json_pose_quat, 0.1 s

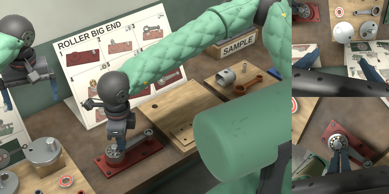R 527 224 930, 0 0 -100, 91 -41 0, 6. L 629 431 1083, 2 5 -100, -2 100 5, 110. Camera -211 351 1743, 73 -21 -65, -31 -95 -5
{"right": {"position": [0.527, 0.224, 0.930], "rotation": [0.001, -0.840, -0.543, 0.001], "gripper": 0.006}, "left": {"position": [0.629, 0.431, 1.083], "rotation": [0.010, -0.010, 1.000, 0.023], "gripper": 0.110}}

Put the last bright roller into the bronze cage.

{"right": {"position": [0.526, 0.224, 0.927], "rotation": [0.001, -0.840, -0.543, 0.000], "gripper": 0.000}, "left": {"position": [0.628, 0.432, 1.083], "rotation": [0.009, -0.009, 1.000, 0.023]}}
